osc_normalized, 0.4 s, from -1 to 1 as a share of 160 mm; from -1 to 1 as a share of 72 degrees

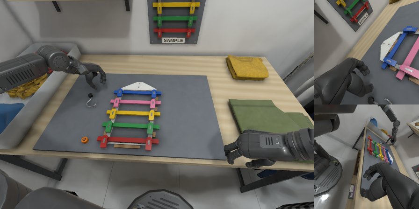R 299 -158 105, 0 0 -100, 7 100 0, 32, tips 15 23 125, 24 70 126, 6 71 126, -10 40 66, -21 39 60. L 493 454 78, 0 0 -100, -98 18 0, 32, tips 15 -24 125, 23 -70 125, 7 -70 125, -10 -40 66, -21 -39 59. Base. Head 18 47. Camera 106 25 531, 59 21 -78, 30 -95 -2

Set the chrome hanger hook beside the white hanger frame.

[0.000, 0.000, 0.000, 0.000, 0.000, 0.000, 0.32, 0.000, 0.000, 0.000, 0.000, 0.000, 0.000, 0.000, 0.000, 0.000, 0.000, 0.000, 0.000, 0.000, 0.000, 0.000, -0.164, 0.240, -0.020, -0.002, 0.002, -0.394, 0.35, 0.000, 0.000, 0.000, 0.000, 0.000, 0.000, 0.000, 0.000, 0.000, 0.000, 0.000, 0.000, 0.000, 0.000, 0.000, 0.000, 0.000, 0.000, 0.000, 0.000]
